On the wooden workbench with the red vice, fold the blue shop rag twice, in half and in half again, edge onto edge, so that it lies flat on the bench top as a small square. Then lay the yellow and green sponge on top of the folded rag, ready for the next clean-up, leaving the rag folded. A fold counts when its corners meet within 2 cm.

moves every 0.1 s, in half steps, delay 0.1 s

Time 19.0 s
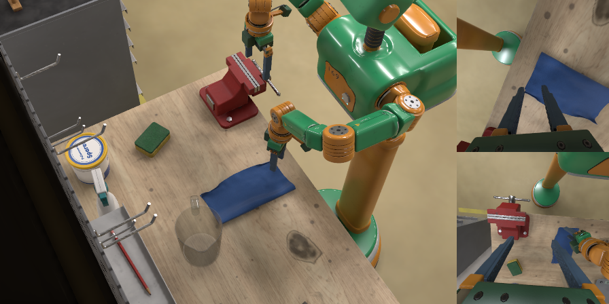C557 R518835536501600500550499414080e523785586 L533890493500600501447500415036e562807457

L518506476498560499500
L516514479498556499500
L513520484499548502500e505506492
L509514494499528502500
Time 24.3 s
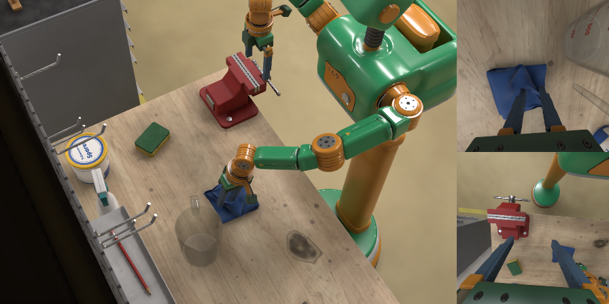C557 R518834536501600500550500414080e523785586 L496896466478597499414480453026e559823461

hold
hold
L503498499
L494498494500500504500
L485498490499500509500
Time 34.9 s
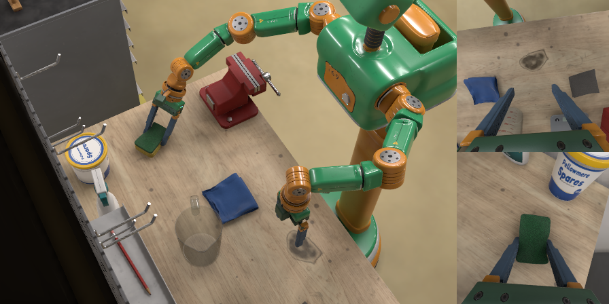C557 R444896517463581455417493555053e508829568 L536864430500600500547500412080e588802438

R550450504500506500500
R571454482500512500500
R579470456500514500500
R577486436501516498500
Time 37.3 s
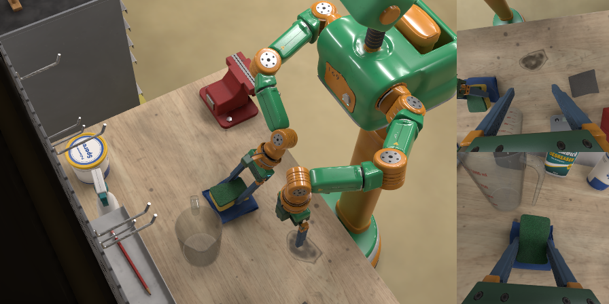C557 R503888467446581477452493587053e522822528 L537864430500600500547500412080e588802438

R500528507500500500521
R501516506
hold
R502500504
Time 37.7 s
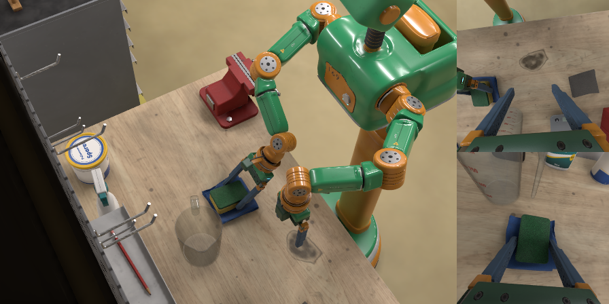C557 R503894469446581478452493587074e523825528 L536864430500600500547500412080e588802438

hold
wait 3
R500500504
R498500506
hold
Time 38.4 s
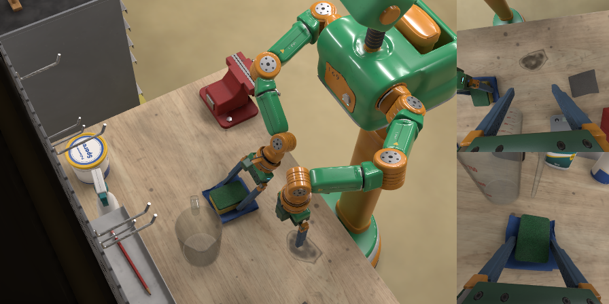C557 R503894469446581478452493587074e523825529 L537864430500600500547500412080e588802438

hold
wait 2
R506478506e497480501
R511456509499500502506
R515438514
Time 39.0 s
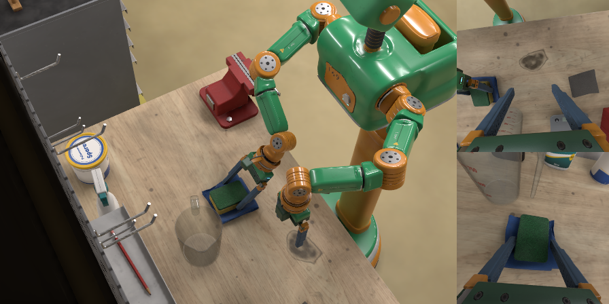C557 R503893469446581477452493587074e522823529 L537864430500600500547500412080e588802438

R519426522
R518422531
R515426536
R512440534
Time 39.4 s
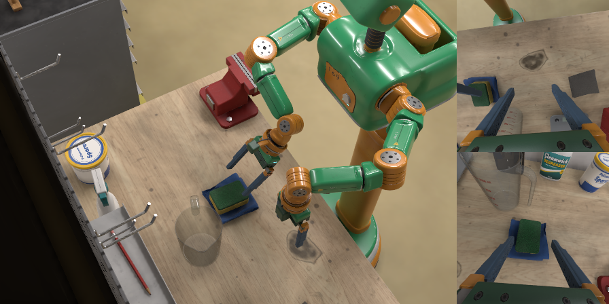C557 R506878474446581477452493587080e519813533 L537864430500600500547500412080e588802438

R509454527501502498500
R506474516
hold
hold
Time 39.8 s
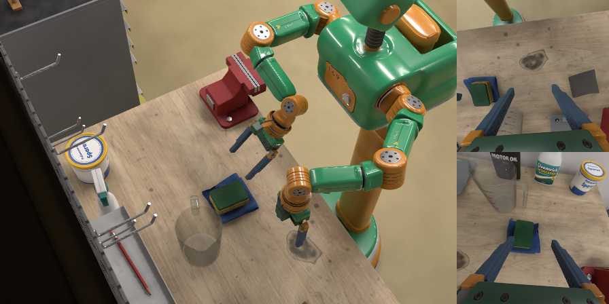C557 R508868479446581477452493587080e517807537 L537864430500600500547500412080e588802438

R500500504
hold
R498500503500500500460
R481510504498498496460
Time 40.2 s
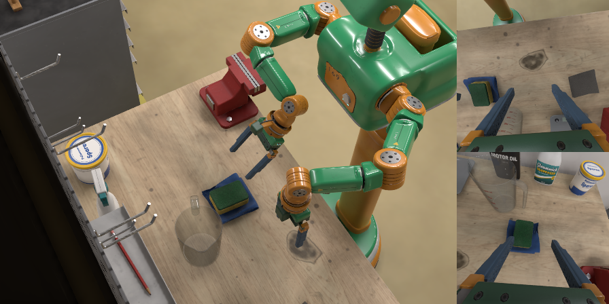C557 R508868479446581478452492587080e517807537 L537864429500600500547500412080e588802438

R462522504497496493460
R442534505493496488468
R427542505492494483500
R421548504491492480500
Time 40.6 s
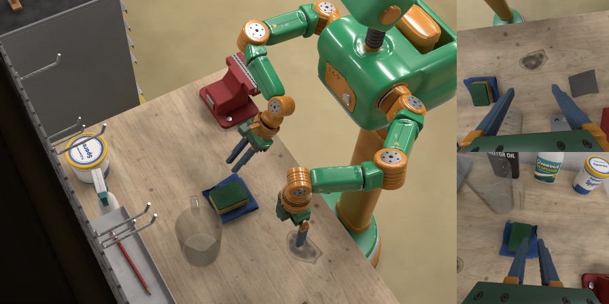C557 R502871479450583476450496587020e513810542 L537864430500600500547500412080e588802438

R425552502489490481500
R442558498491492485500
R462562492494496491500
R480554490
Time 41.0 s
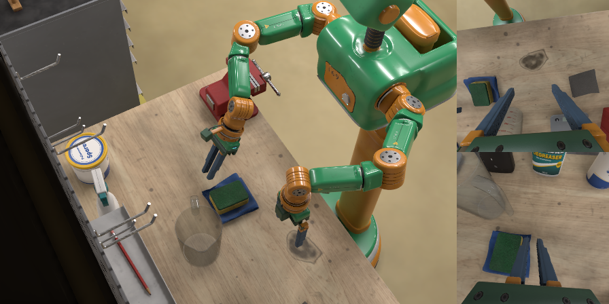C557 R485882478464587467446509584016e510819548 L536864430500600500547500412080e588802438

R492540490497498501500
R499520494
hold
hold
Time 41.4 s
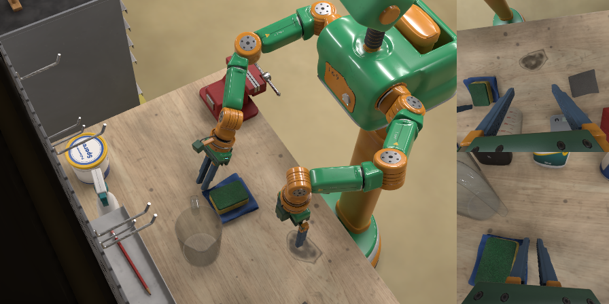C557 R481893475467588465445513582016e512825545 L537864429500600500547500412080e588802438

R504502498
R504508491
R505510492
R504510498
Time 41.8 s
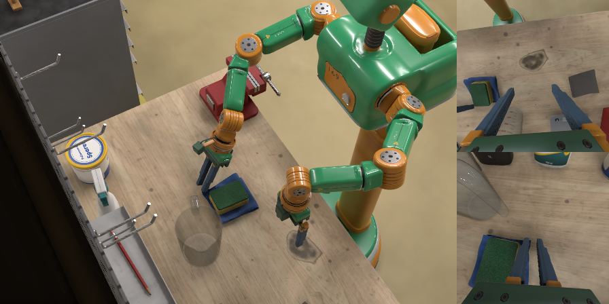C557 R481893474467588465445513582016e512826544 L537864430500600500547500412080e588802438

R500510504
R497510508500500500500
R498510511
R499508509
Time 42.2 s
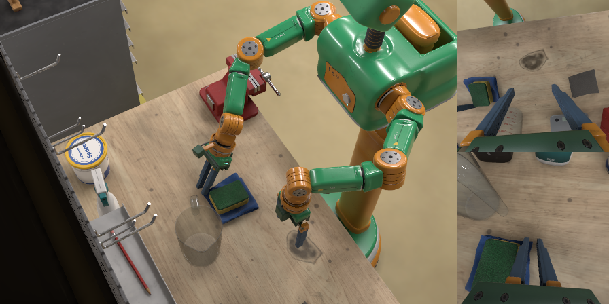C557 R481896474467588465445513582016e513827543 L537864430500600500547500412080e588802438

R500504507
hold
hold
hold
R504484505
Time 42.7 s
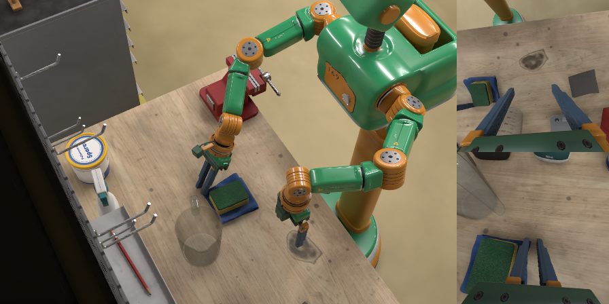C557 R481897474467588465445513583016e513828543 L537864430500600500547500412080e588802438

R505466508
R511448516
R518436524500500500540e484456528
R526430533498500499540e484450535 Le494504501
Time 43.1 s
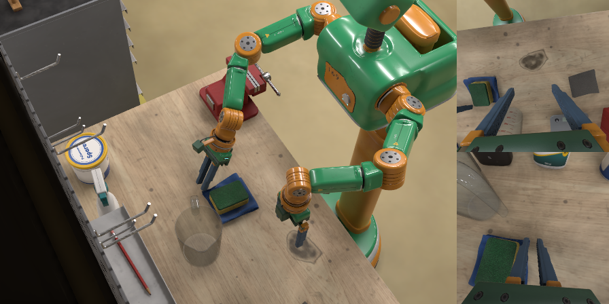C557 R482891476467588465445513582016e511824546 L536864429500600500547500412080e588802438

R533432541498502499540
R539438542500500500540
R540448541501500498525
R534458536
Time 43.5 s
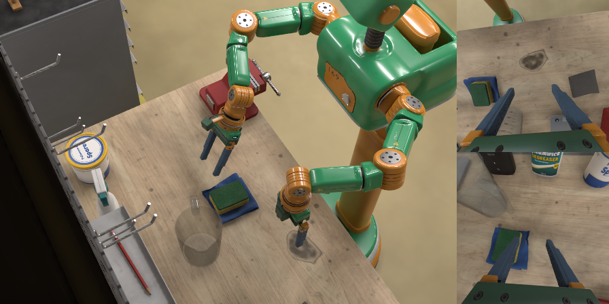C557 R488876483467587464445513582066e508814556 L537864430500600500547500412080e588803438

R526468529
R515484517
R506496506
hold
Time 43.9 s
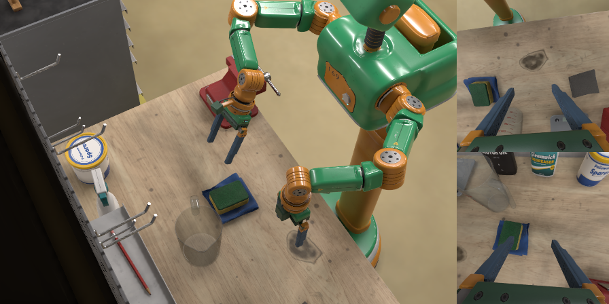C557 R493869489467587464445513583080e508809562 L537864430500600500547500412080e588803438

hold
hold
hold
hold
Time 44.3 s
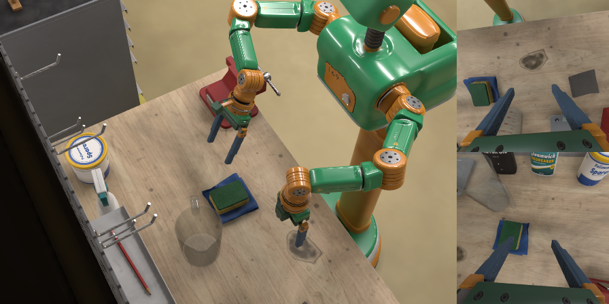C557 R493869489467588465445513583080e508809561 L536864430500600500547500412080e588803438

hold
hold
hold
hold
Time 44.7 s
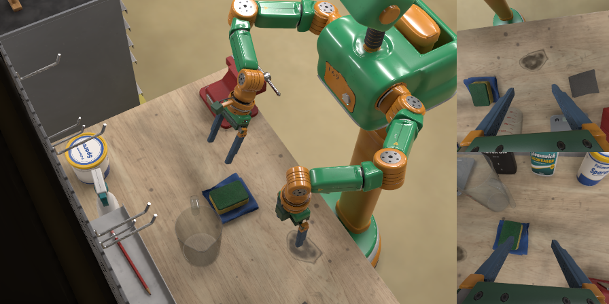C557 R493869489467588465445513583080e508809561 L537864430500600500547500412080e588803438

hold
hold
hold
hold
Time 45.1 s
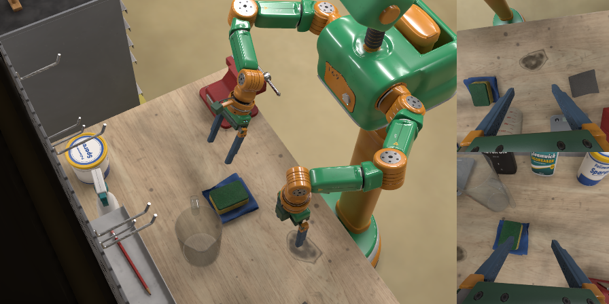C557 R493869489467588465445513583080e508809561 L536864430500600500547500412080e588803438

done
